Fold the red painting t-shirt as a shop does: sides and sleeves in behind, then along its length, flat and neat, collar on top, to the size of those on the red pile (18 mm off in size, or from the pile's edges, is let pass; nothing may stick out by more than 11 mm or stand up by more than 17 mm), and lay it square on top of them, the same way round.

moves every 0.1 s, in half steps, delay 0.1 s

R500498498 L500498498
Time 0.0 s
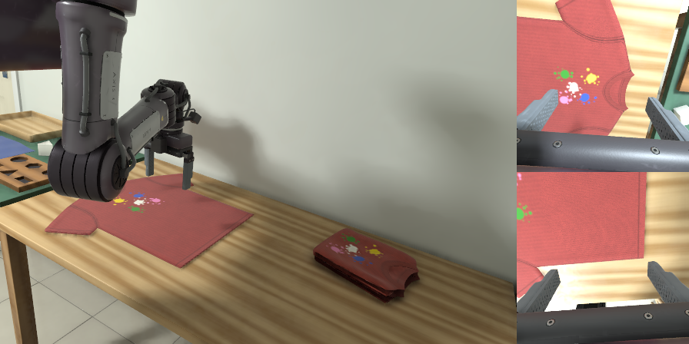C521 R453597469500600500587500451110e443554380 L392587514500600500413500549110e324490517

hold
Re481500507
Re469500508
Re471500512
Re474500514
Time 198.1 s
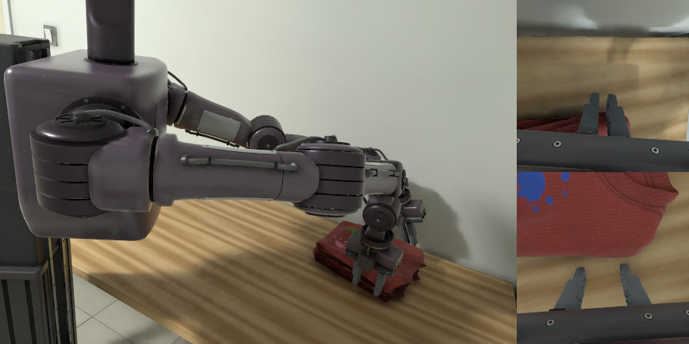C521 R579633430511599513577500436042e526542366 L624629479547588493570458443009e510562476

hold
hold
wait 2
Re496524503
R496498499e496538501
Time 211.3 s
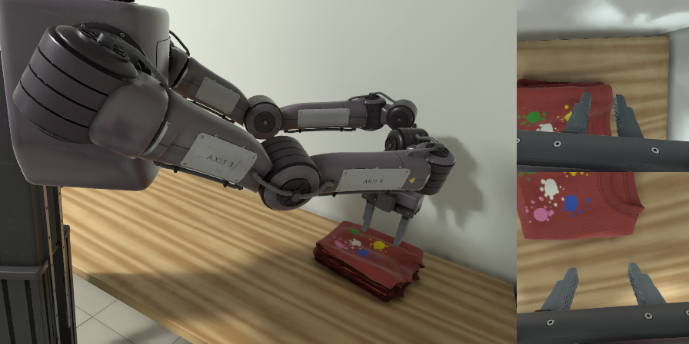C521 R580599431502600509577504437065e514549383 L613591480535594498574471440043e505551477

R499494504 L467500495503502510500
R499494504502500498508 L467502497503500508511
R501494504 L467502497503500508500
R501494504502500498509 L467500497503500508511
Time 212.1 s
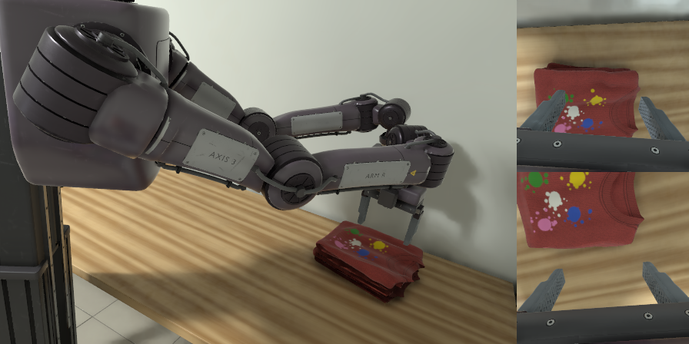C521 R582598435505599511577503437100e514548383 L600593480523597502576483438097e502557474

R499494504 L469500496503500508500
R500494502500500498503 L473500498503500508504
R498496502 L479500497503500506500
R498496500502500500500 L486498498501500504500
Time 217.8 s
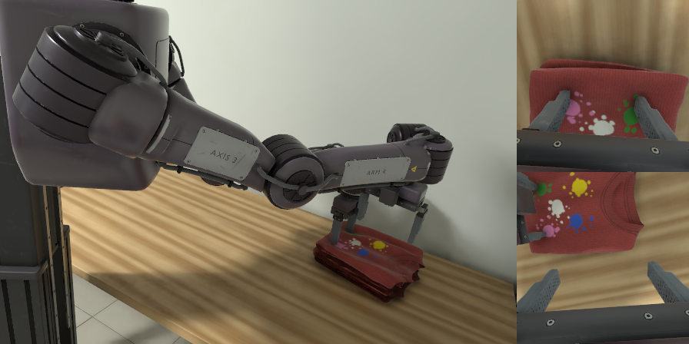C521 R583597437506599513577503437110e515548383 L573628476500600501563500577081e482580468

hold
L498500498
L498502498
L498502498
hold
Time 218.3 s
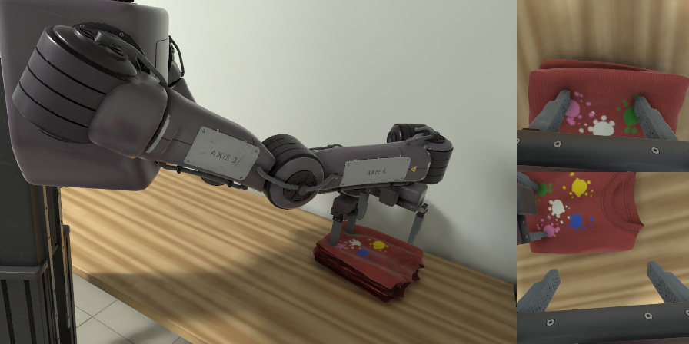C521 R583597437506599513577503437110e515548383 L573629476500600501563500577081e482580468

L498500498
L498502498
hold
hold
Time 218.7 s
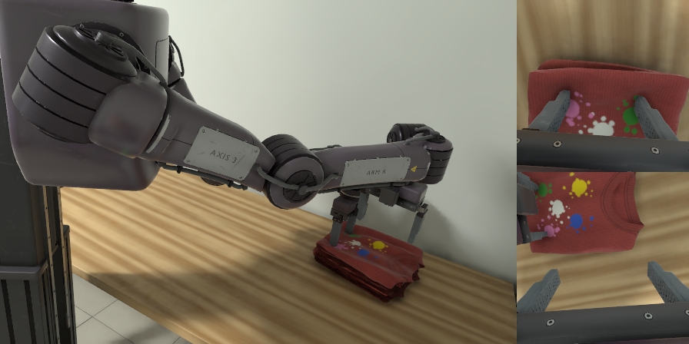C521 R583597437506599513577503437110e515548383 L572629476500600501563500577081e482580468

L498500498
hold
L496502499
L496502501
L496502501
L494502501
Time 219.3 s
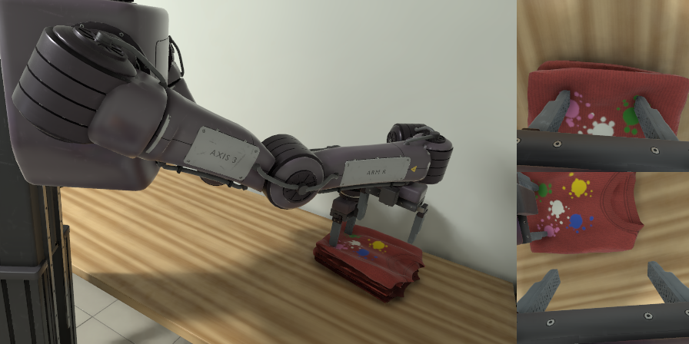C521 R583597437506599513577503437110e515548383 L572630476500600501563500577081e482580468

L492502503
L491502505
L490502503500500500500
L490500503
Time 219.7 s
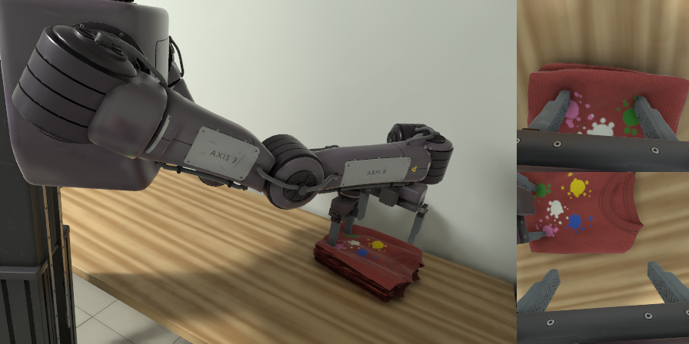C521 R583597436506599513577503437110e515548383 L572630477500600500563500577081e481581468

L492500503
L492502503
hold
hold
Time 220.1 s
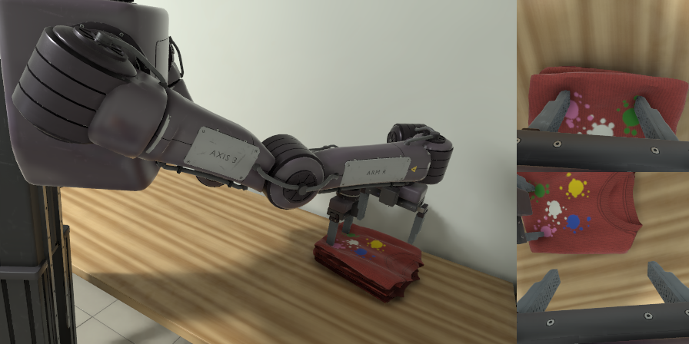C521 R583597436506599513577503437110e515548383 L571630478500600500563500577081e480581468

L496502501
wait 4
R496500499 L496498501
R493502497500500500496 L496496501
R493504495 L496490501
R495506493500500500492 L496486499
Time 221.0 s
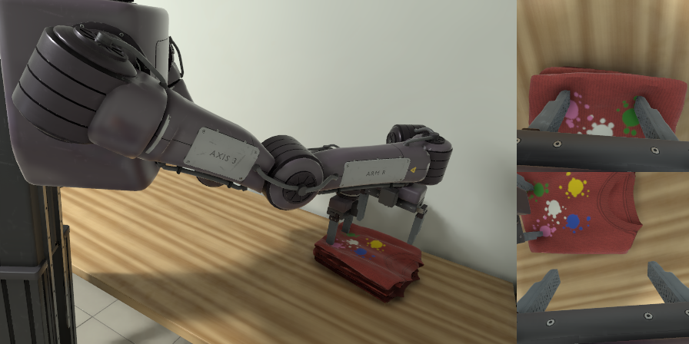C521 R583598436506599513577503437110e514548383 L571629478500600500563500577081e480581468

R495508493 L498482498500502500500
R493510491500500500490 L500478498
R493512491 L500474498500502500500
R495514491498500500494 L499474496500504500500
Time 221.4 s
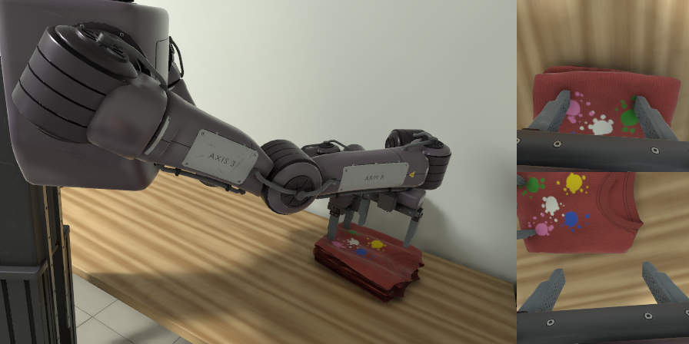C521 R582600435506599513577503437097e514550382 L570625478500600500564500577081e480581468

R494514489 L500474498500504500500
R492516489500500500494 L500474498500504500500
R493516491500500500500 L502474498500508500500
R493518491498500500494 L504476499502512500503
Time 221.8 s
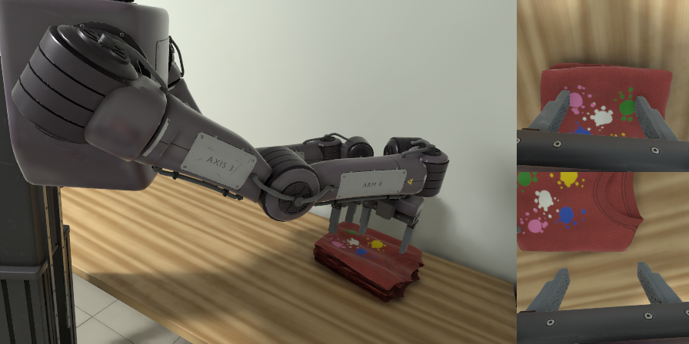C521 R582604434506599512577503437085e513552381 L571620478500600500567500574081e482580468

R495518491 L506476501502518500500
R495518491498500500494 L508476501502524500506
R495516491 L510476501502526502500
R493516493500500500494 L510478501502530502508
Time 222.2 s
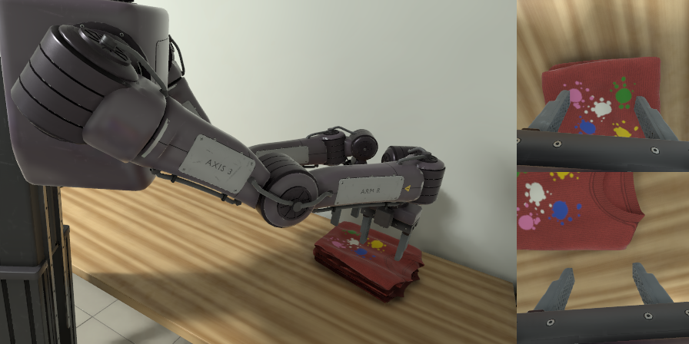C521 R581609432506599510577502437073e513554379 L573615479500600502577499563086e484579468

R495516493 L512478502504534499500
R495518493498500500494 L512478502504534499500
R495518493 L512478502504534499500
R495518493498500500494 L514478500504534497505
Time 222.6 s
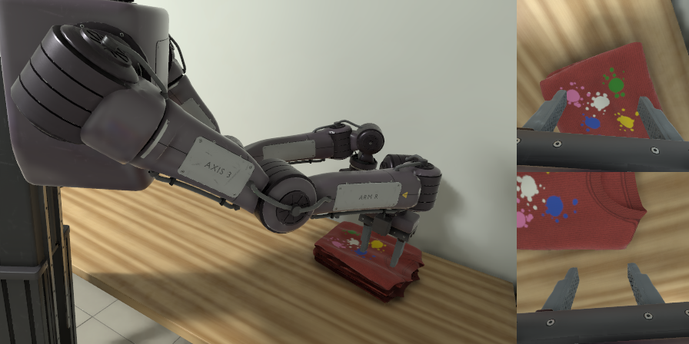C521 R581614431505599509577502437061e512556378 L577610479500600505592498538089e489575468

R495516493498500500500 L512478502504532497500
R495516493498500500493 L510480501502530500500
R495518493496500501500 L510482501502530500500
R495518493496500501494 L510482501504528497504
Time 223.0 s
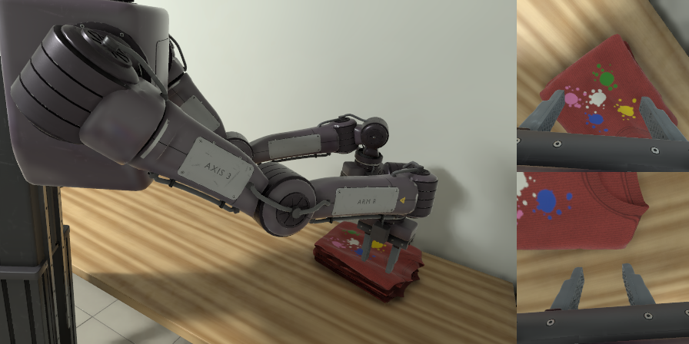C521 R581618430505600507577501437048e512556377 L580606480503600506599497515094e492572469

R497516494498500500500 L512482500504528497500
R495518495498500500495 L510482501502528500500
R495518495498500500500 L510482501502528498500
R495518495498500500500 L510482499504530497504
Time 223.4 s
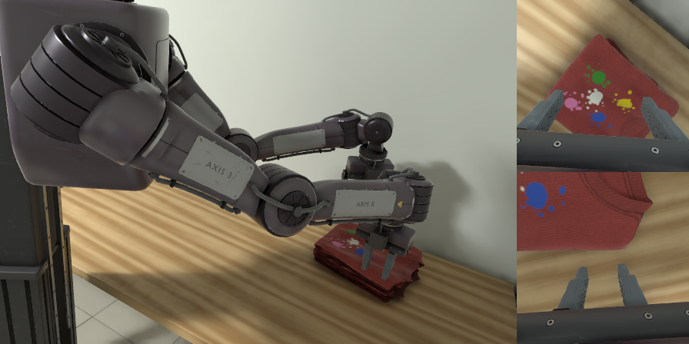C521 R581622429504600505577500437037e512557377 L582603481505600507600495495098e494570469

R497516496498500500500 L510482499504530497500
R497518496 L512482500502528498503
R496518499 L512482500502528498500
R495518497 L510484501502530498500
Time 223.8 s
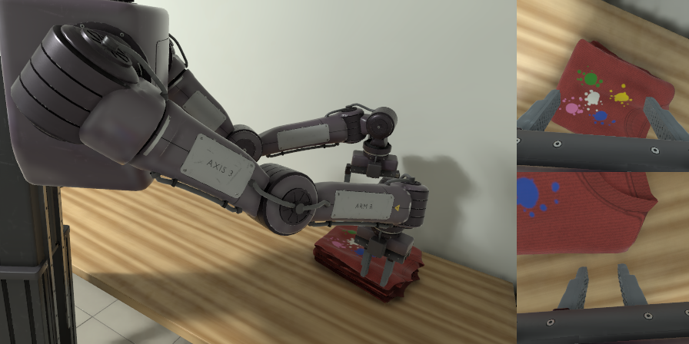C521 R581627429504600504577499437037e513556377 L586599481508599508596494473105e496567470

R495516497 L510484501502530498500
R495514497500500500497 L510484499501528496504
R496514499 L508486499501526496500
R496510501 L508488499502524498500
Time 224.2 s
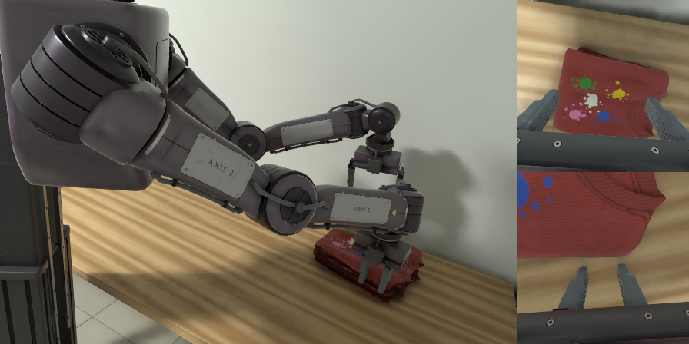C521 R581631429503600504577500437037e512556377 L589596481513599507586492450109e498564470

R496508499 L506490499502520498500
R496506499 L504492499502516498500
R496504499 L502492498502512498500
R496502499 L502494498500510498500
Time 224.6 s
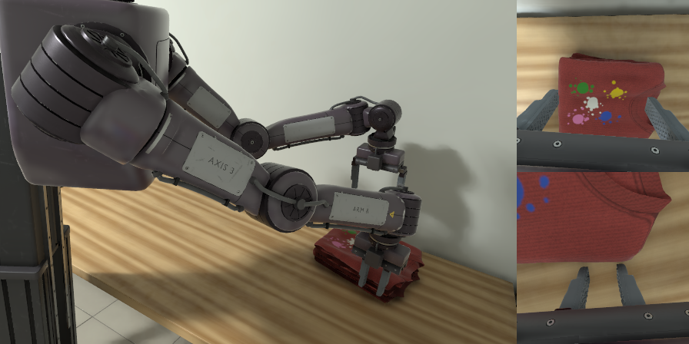C521 R581633430504600504577500437034e513556378 L590595481515599506579492439109e499563471

R495500497 L500496498
hold
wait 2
R496496499
R500496502
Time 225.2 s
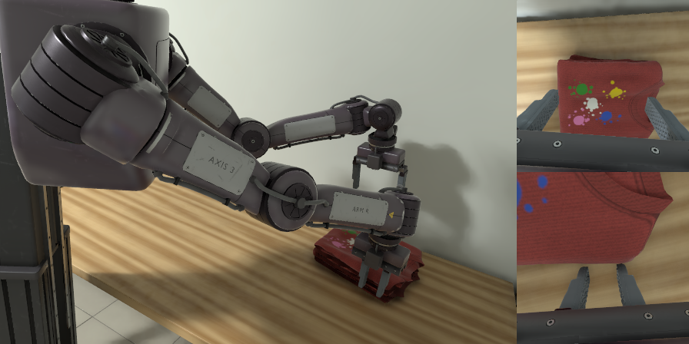C521 R581634430504600504577499437034e513556378 L591594481516599505577491437109e499563471

R503496504
R503496504502500500500
R500494502
R498492500
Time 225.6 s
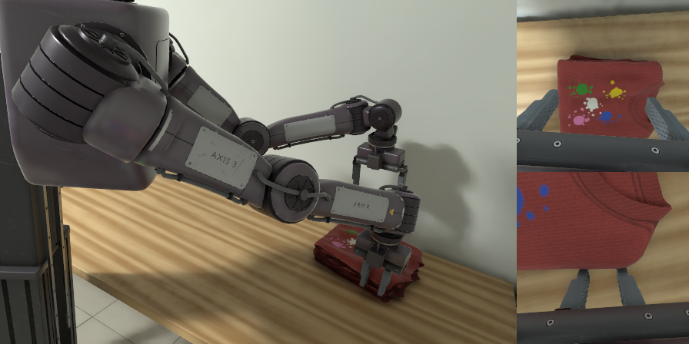C521 R583634431503600504577500437034e513553380 L591595481516599505577491437109e499563471

R498490500500500500500e501492508
R498488500e499498506
R496488501
R496488499
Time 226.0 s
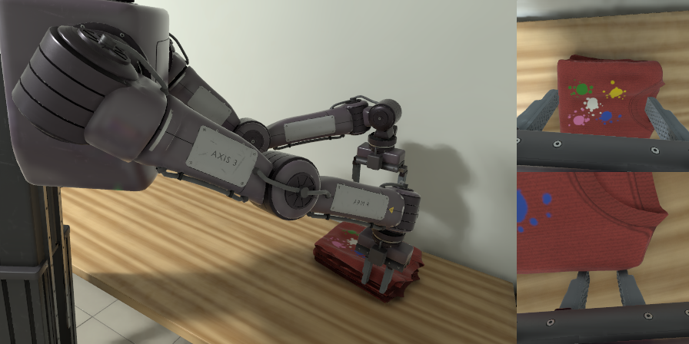C521 R584632432503600504577500437034e513552381 L591595481516599505577491437109e500563471

R496490499
R498494500
R500496502502500498500
R501496504504500497500
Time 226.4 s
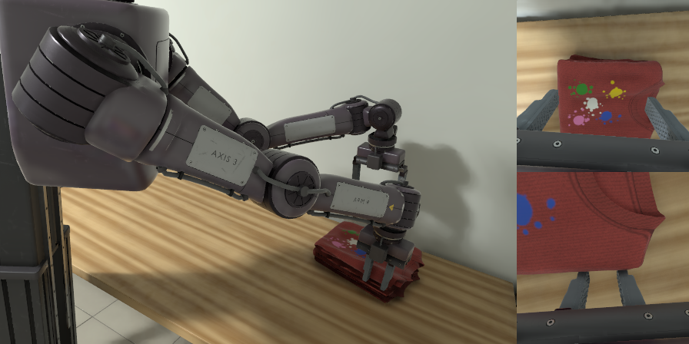C521 R584631433503600504577500437034e513551381 L591594481516599505577491437109e500563471

R501498504506500497500
R501496506505500495500
R503496504505500495500
R503496504505500495500
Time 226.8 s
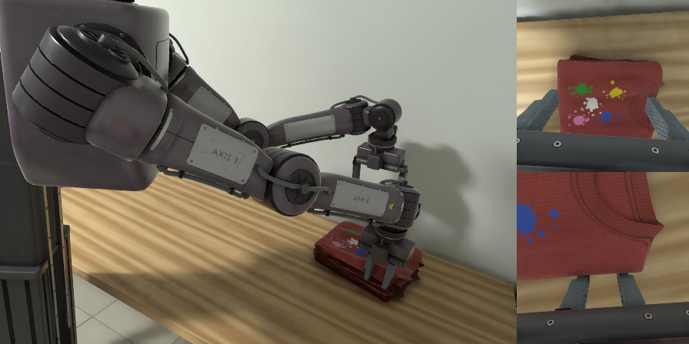C521 R586631435506600508578500437034e513551381 L591595481516599505577491437109e500563471

R501496504503500495500
R501496504503500495500
R501496504506500497500
R500496502506500497500
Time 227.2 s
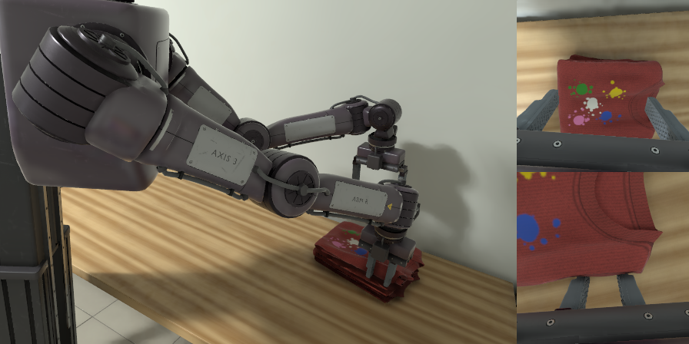C521 R587631437509599510578500437034e513552381 L591595481516599505577491437109e500563471

R501496504505500495500
R501496504505500495500
R501496504505500495500
R501494504507500495500
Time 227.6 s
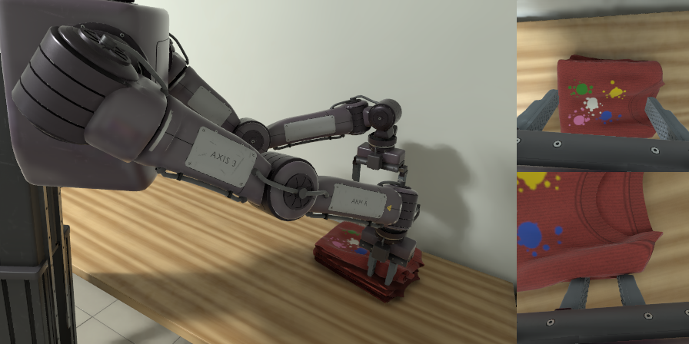C521 R589631438511598514578500437034e513553381 L591595481516599505577491437109e500563471

R498496502505500495500
hold
hold
hold
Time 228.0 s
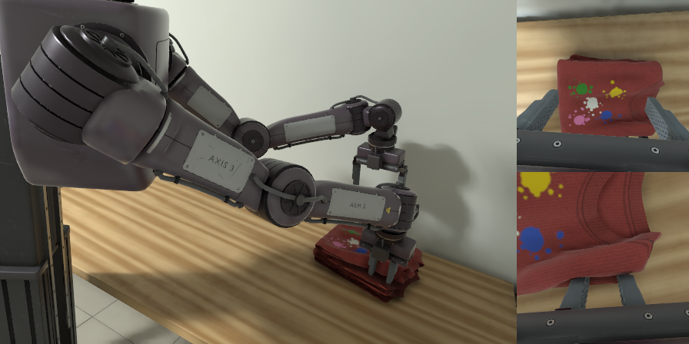C521 R590631439514597518578500437034e512555380 L591595481516599505577491437109e500563471

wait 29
R481496478
R466496462500502500500
R461498455
R466496458
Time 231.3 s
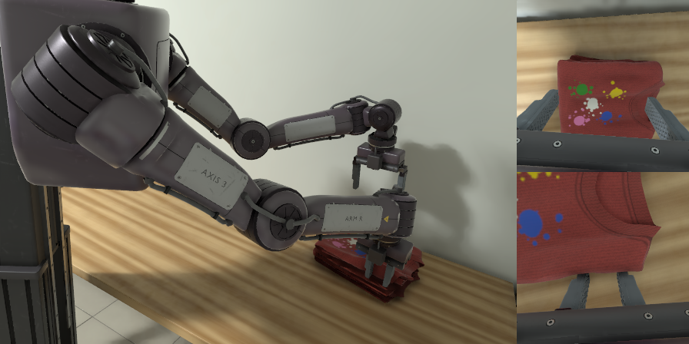C521 R585631435515597517577500436034e509562375 L591595482515599505577491437109e500563471

R473498469
R485498482
R493498493
hold
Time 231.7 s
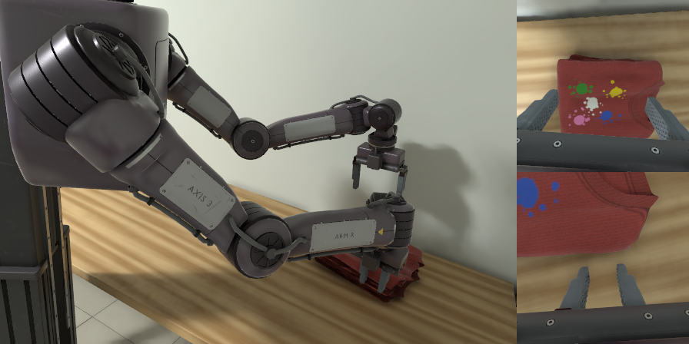C521 R581630429515597517577500436034e505570369 L591594481516599505577491437109e500563471

hold
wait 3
R498498500
hold
hold
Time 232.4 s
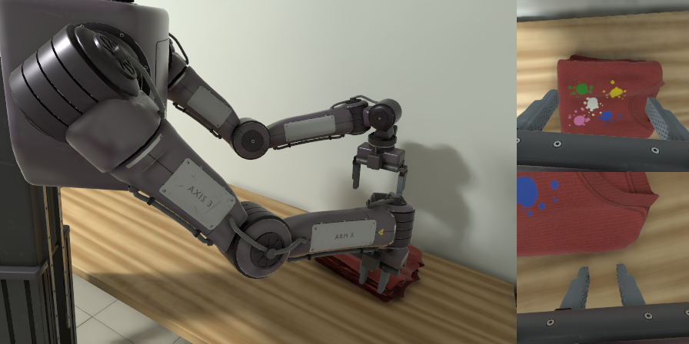C521 R581630429514597517577500436034e505570369 L591594481516599505577491437109e500563471

hold
R496498499502500500500 L497498494502504500500
R494498499504500497500 L498498488502508500496
R492496497507500495500 L500500484500510498500
R490496497509500493500 L501500480500514498490
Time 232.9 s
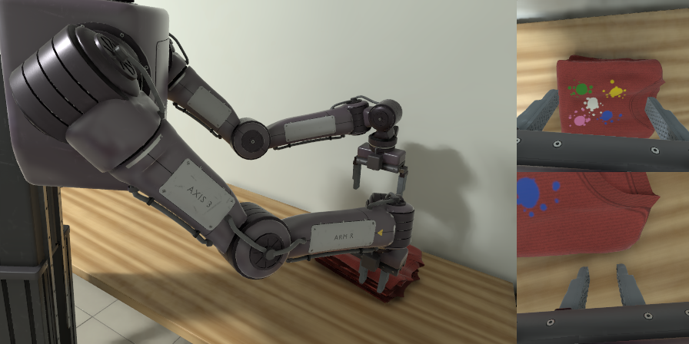C521 R581630429515597518577500436034e504571369 L591595481516599506575492435109e500563471

R488496498511500490500 L502502473502518498500
R488496498511500490503 L504502469501520496483
R488496498513500490500 L503506467501522496500
R488494498513500490500 L505508465501526496494
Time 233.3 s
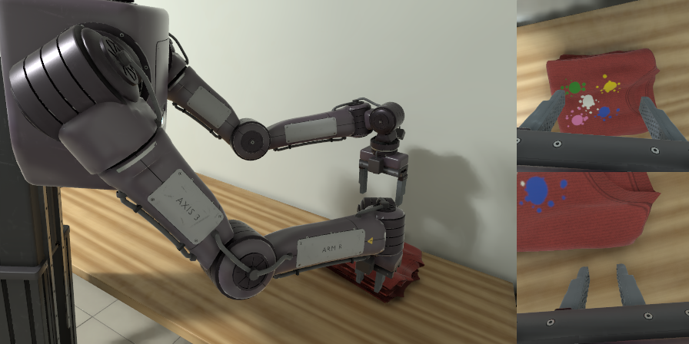C521 R579630429521594526577500436034e499576364 L592596475518598504566491426092e500563469

R488494498513500490500 L505508465502526498500
R486496498513498490500 L505508465504526497493
R486496498513498490500 L505510465501528496500
R488496498513500490500 L503510465501528496493
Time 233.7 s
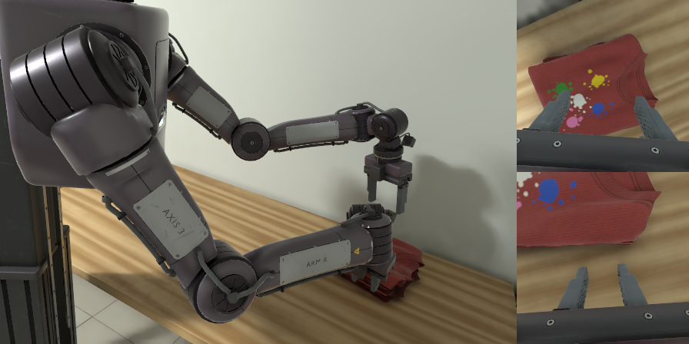C521 R576629429528589535577500437037e493582357 L594598468521598502550491414079e500562469

R488494498513500490500 L503510467501526496500
R486494498513500490503 L503512467501526496493
R486496498513500490500 L504512469501526496500
R486496500513500490500 L504512469501526496493
